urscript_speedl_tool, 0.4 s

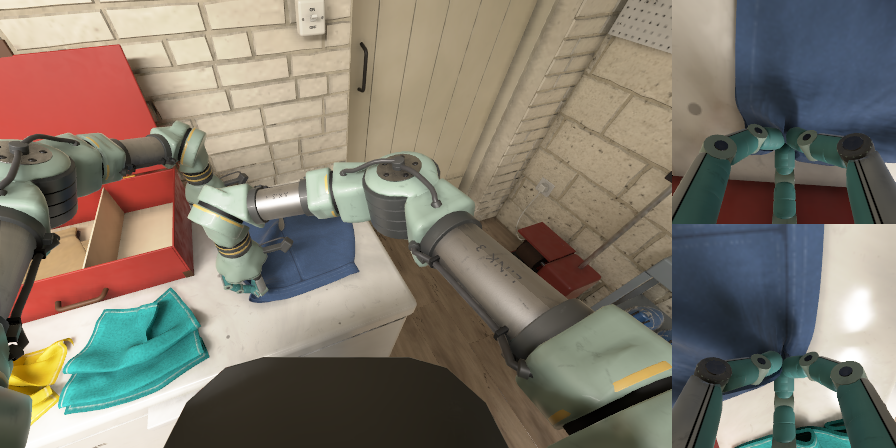R -180 564 315, 0 100 0, -18 0 -98, 0, tips 0 -11 144, 4 4 141, -7 4 142. L -310 572 518, 0 100 0, 82 0 -57, 3, tips 0 11 144, 8 -4 143, -8 -4 143. Base. Head 0 48. Camera 602, 0 75 66, 100 0 0

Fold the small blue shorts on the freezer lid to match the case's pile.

speedl(in_tool([0.000, 0.000, 0.000, 0.00, 0.00, 0.00]), a=5) # right
rq_move(230) # right
set_thumb([0.000, 0.000, 0.000]) # right
set_index([0.000, 0.000, 0.000]) # right
set_middle([0.000, 0.000, 0.000]) # right
speedl(in_tool([0.003, 0.003, -0.025, 0.00, 0.00, 0.00]), a=5) # left
rq_move(229) # left
set_thumb([0.000, 0.000, 0.000]) # left
set_index([0.000, 0.000, 0.000]) # left
set_middle([0.000, 0.000, 0.000]) # left
set_base([0.000, 0.000, 0.000])
set_head([0.00, 0.00])
